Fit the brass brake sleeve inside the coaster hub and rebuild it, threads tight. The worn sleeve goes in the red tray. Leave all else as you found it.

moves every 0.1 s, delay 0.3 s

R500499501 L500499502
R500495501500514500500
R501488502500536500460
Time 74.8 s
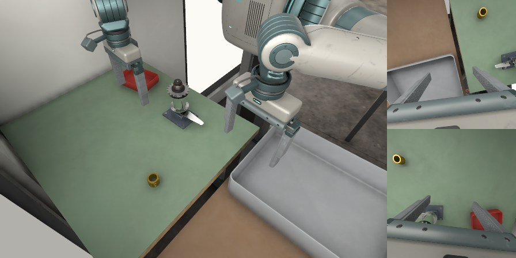C549 R445620394500600500432500573128e420562475 L530613335500600500432500573128e614559334

R504479502500555500460e505474499
R508472503500564500460e507464501
R514467503500567500464e512449501
R520465505500567500500e515445502
R526466506499567500500e516450501
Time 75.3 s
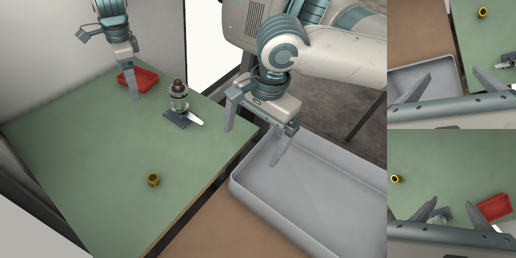C549 R445617394500600500460500592088e420559475 L530613335500600500432500573128e614559334

R530470507499566500500e516458500
R533475508500566500500 L500499501
R536479508500565500500
R538483508500564500500
R540487508500564500500e521469496
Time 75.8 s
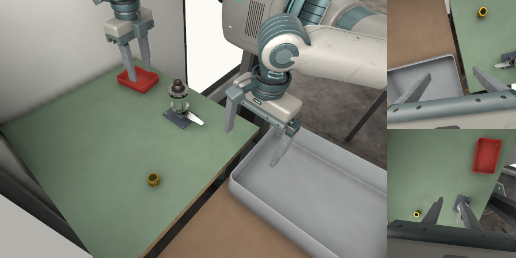C549 R455602396500600500563500578052e426537477 L530613336500600500432500573128e614559334

R540491508500565500500e523469495
R538497508500565499500e524469495
R533503507500566499500
R524508506500555500500
R515511504500534500500
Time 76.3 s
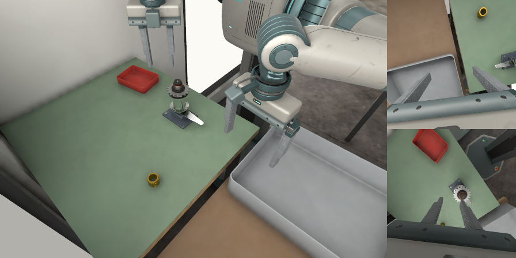C549 R470596399499600500600501503052e435522476 L530613335500600500432500573128e614559334

R507510503
hold
hold
hold
hold
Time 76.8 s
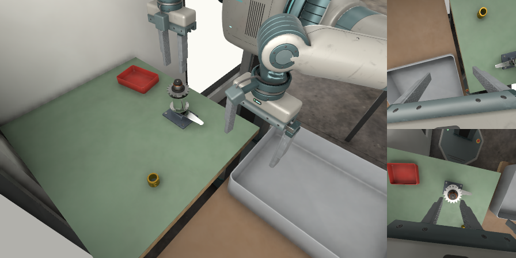C549 R480600400500600501579501438052e442514474 L530613335500600500432500573128e614558334

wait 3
R500498503
hold
hold
R500499502
hold
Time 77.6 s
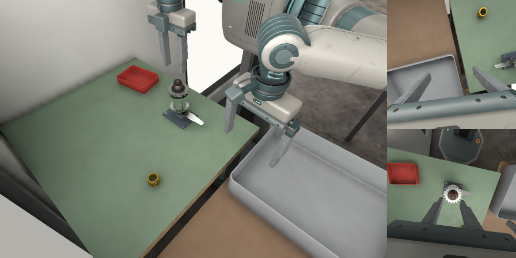C549 R480600400500600501579500439052e441515474 L530613335500600500432500573128e614558334

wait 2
R499499502 B500501500
R498499503 B500502500
R497499503 B499503500
R497500504 B499504500
R496500505 B499505500
R495499506 B499506500
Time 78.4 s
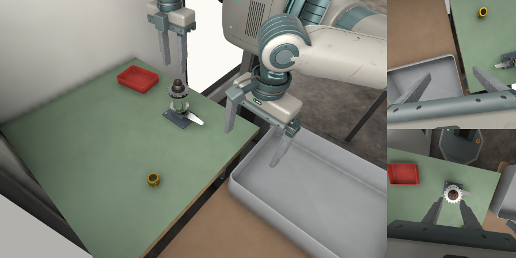C549 R480600401500600501579500439052e442514474 L530613335500600500432500573128e614558334

R493499506 B498506500
R493499507 B498507500
R492499508 B498508500
R491499508 B498510500
R490499508 B498510500
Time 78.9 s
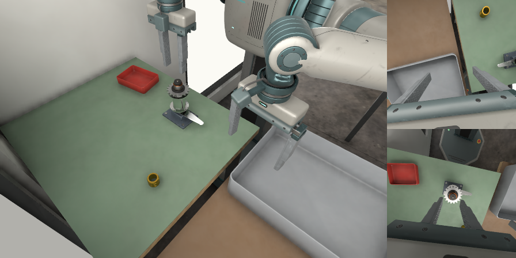C549 R480600401500600501579500439052e442515475 L532613333500600500432500573128e616558332

R490499508500501500500 B498511500
R488499509 B497511500
R487499511 B497512500
R487499511 B497513500
R487499512 B497514500
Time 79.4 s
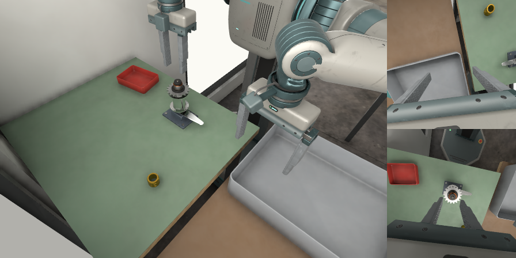C549 R480600400500600501579500438052e444515475 L537613330500600500432500573128e620558329

R486499511 B497515500
R486499512 B497515500
R485499512 B497515500
R484499513 B496516500
R483500513 B496516500
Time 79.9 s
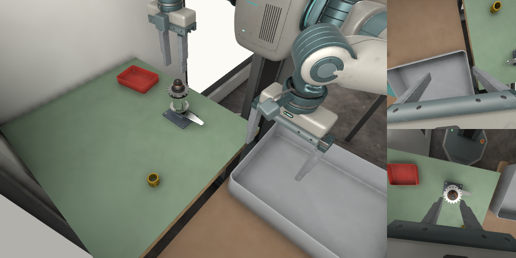C549 R481600400500600501578500438052e446516477 L543613326500600500432500573128e626558325

R484499513 B496517500
R484499513e493502514 B496517500
R482499514e493502515 B496517500
R483499514 B496517500
R482499515 B496518500
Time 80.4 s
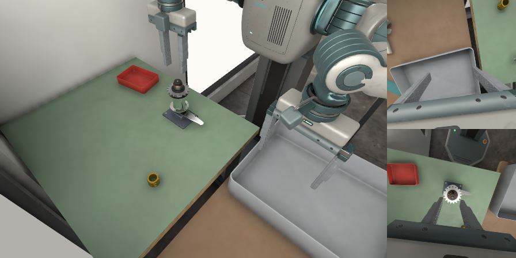C549 R481600400500600500578500438052e449517478 L550613322500600500432500573128e633559320

R482500514 B496518500
R482500514 B496518500
R483500514 B496517500
R482499515 B496518500
R482499514 B496517500
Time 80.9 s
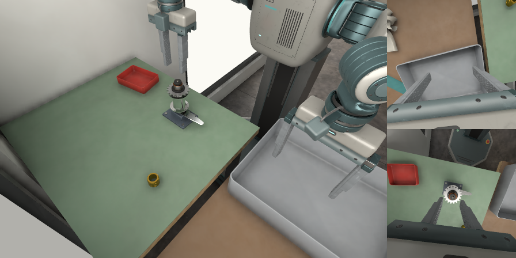C549 R481600401500600500578500438052e454518480 L557613317500600500432500573128e641559315

R482499514 B497518500
R483499513 B497517500
R483500514 B496517500
R484500513 B496516500
R484499514 B496516500
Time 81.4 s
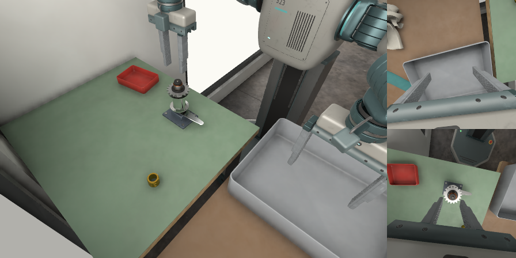C549 R481600400500600500578500438052e458520482 L565613311500600500432500573128e649559310

R484498513e497503512 B497516500
R484499512e497502512 B497516500
R485499512 B497515500
R486500511 B496514500
R487499512 B497513500
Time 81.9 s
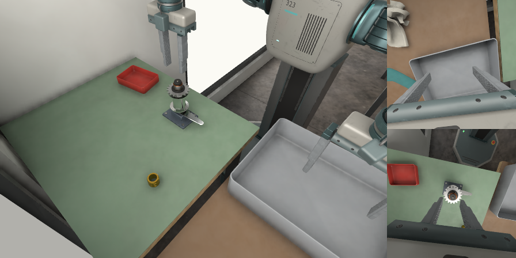C549 R480600401500600500578500438052e463522483 L572613306500600500432500573128e656559305

R487499511 B497513499
R488499510 B497512499
R488500509 B497512500
R490499509 B498511501
R490499509 B498510500
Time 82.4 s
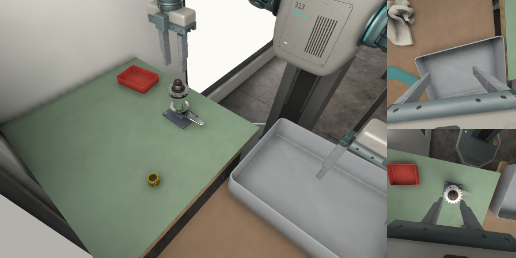C549 R480600401500600500578500438052e468523485 L578613302500600500432500573128e662559301

R491499508 B498509500
R491500508 B498508500
R493500507 B499507500
R494499506 B499506500
R494499505 B499506500
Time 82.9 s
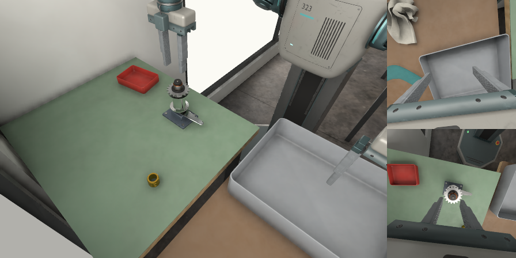C549 R480600401500600501578500438052e471525485 L583613299500600500432500573128e666559297

R495499504 B499505500
R497499504 B499504500
R498500503
R498500503 B499501500
hold
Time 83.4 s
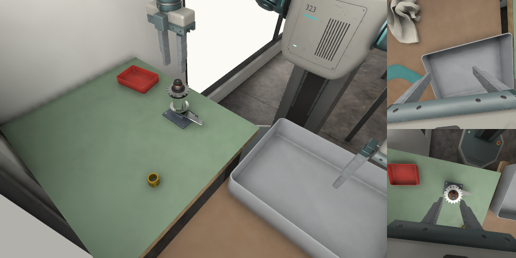C549 R480600401500600501578500438052e473526486 L585613297500600500432500573128e669559295

hold
hold
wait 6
R503503500500524500500
R505507499500548500500
R506513499500566500500e506488493
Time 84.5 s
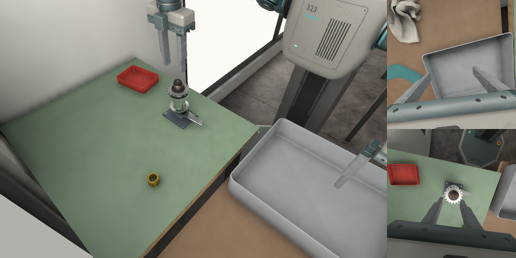C549 R480600401500600501578500438052e474526486 L586613297500600500432500573128e670558295

R506516499500570500500e507487492
R504518500500572500500e508487492
R503518500500573500500e508488491
R501514501500573500500e509486492
R501510501500570500500
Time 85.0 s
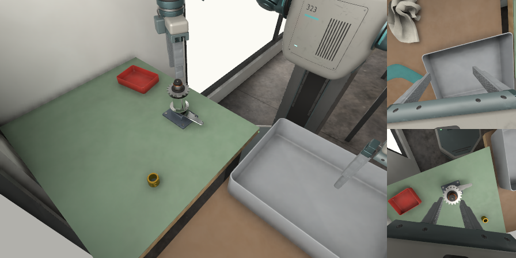C549 R481603401500600501535500406052e476523484 L586613297500600500432500573128e670558295

R500506501500551501500
R500505501500528501500e499501496
hold
R500502502
hold
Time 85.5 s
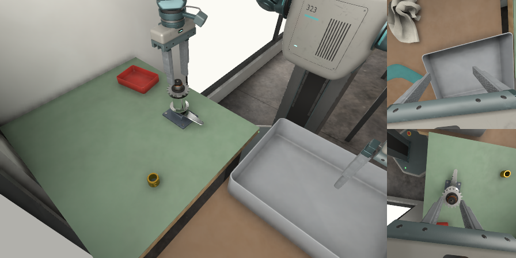C549 R482610400501600500435501424052e479517482 L586613297500600500432500573128e670559295

hold
R501499501
hold
hold
R500503501
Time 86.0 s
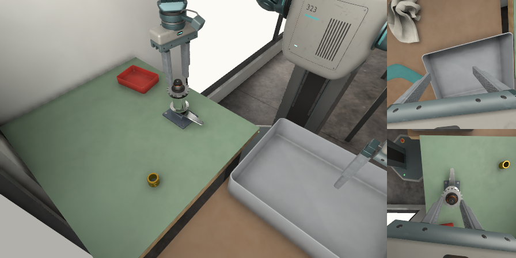C549 R482611400500600500425500434052e479518482 L586613297500600500432500573128e670558295

R500505501
R500506501
hold
hold
hold
R500499501500500500460
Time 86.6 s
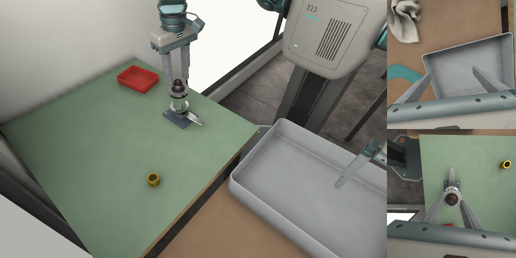C549 R482613400500600500425500434052e478519481 L586613297500600500432500573128e670558295

R500499501500500500460
R500499501500500500460
hold
hold
hold
hold
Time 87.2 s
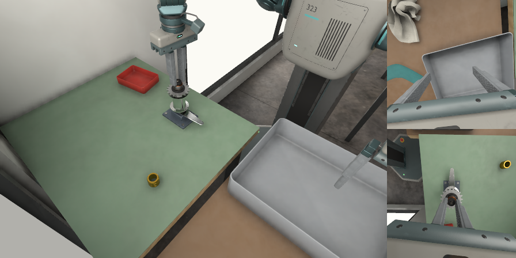C549 R482613400500600500425500434024e478519481 L586613297500600500432500573128e670558295

hold
R501500502500492500500e494511501
R501500502500481500500e489519503
R501499502500462499500
R501499502500445499500
R501499502500433499500
R501499502500429500500e490520500
R501499502500428500500
R501499502500428500500
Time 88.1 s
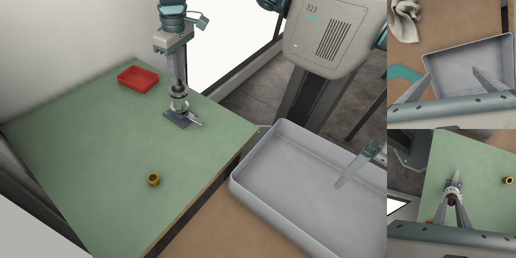C549 R482613400500600500453500412024e475525483 L586613297500600500432500573128e670558295

R501499502500428500500e493516499
R501499502500428499500
R501499502500428500500
R501499502500428500500e495514498
R501499502500428500500
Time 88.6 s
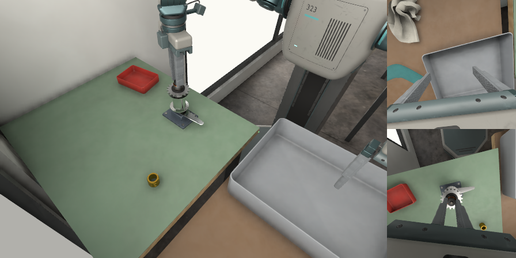C549 R482613400500600500555500416024e471533484 L586613297500600500432500573128e670558295

R501499502501428500500
R500499502501428500500e495514498
R500499502501428500500
R500499502500428500500e496512499
R500499502500428500500
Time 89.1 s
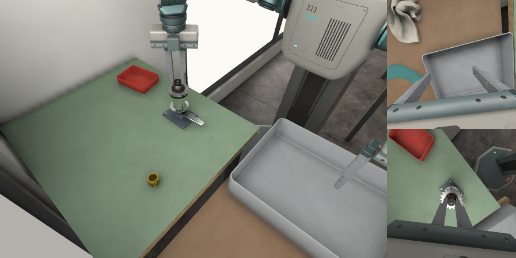C549 R482613400500600500600500508024e469539484 L586613297500600500432500573128e670559295

R500499502500428500500e497511498
R500499502500428500500
R500499502500428500500
R500499502500428500500e497511498
R500499502500428500500
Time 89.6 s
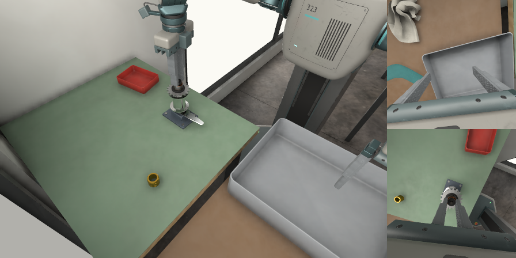C549 R482613400499600500540500592024e467544484 L586613297500600500432500573128e670558295

R500499502500428500500
R500499502500428500500e498509496
R501499502500432500500
R501499502500452500500
R501499502500475500500
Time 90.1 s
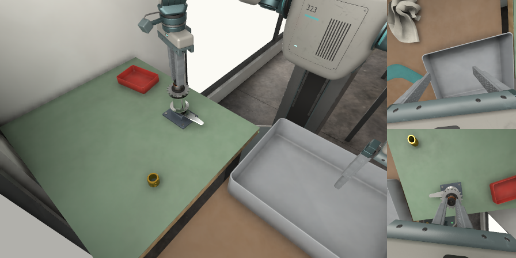C549 R482613400500600500438500579024e466549484 L586613297500600500432500573128e670558295

hold
R500500502500498500500
hold
hold
R500500501500501500510
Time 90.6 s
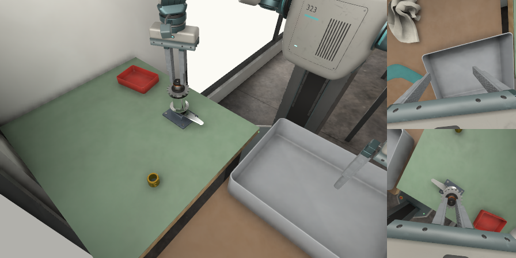C549 R482613400500600499404500527024e465551484 L586613297500600500432500573128e670558295

hold
R501499501
R501499501
R501499501500504500500
R501499501500523500500
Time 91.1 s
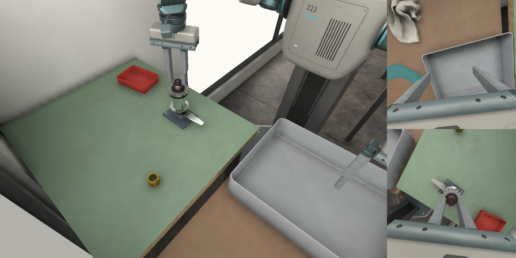C549 R482613400500600500403500526034e465551484 L586613297500600500432500573128e670558295

R500499501500545500500e502492498
R500499501500562500500
R500499501500568500500
R501499502500570500500e502492500
R501499501500570500500
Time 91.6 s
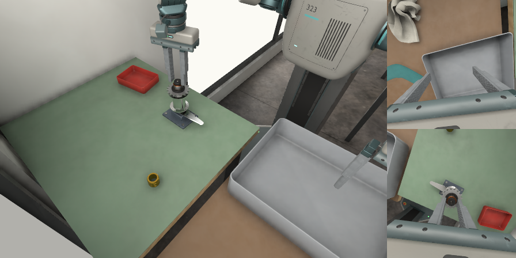C549 R482613400500600500412500547034e465550484 L586613297500600500432500573128e670558295

R501499501500570500500e503489498
R501499501500570500500
R500499501500571500500
R501499501500572500500e503490498
R500499501500573500500
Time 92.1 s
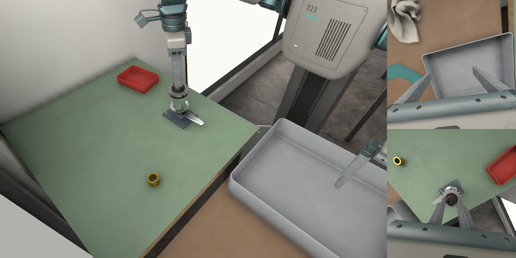C549 R482613400500600500495500600034e466546484 L586613297500600500432500573128e670559295

R500499501500573501500e505485497
R500499501500573501500
R501499502500574501500
R501499502499574500500e504489500
R501499501499574500500
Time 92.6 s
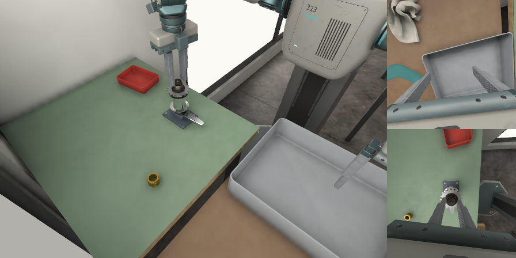C549 R482613400500600501585500552034e468541484 L586613297500600500432500573128e670558295

R500499501499573500500e506485498
R501499501500573500500
R501500501500573500500
R501499501500574500500e507485496
R500499501500574500500
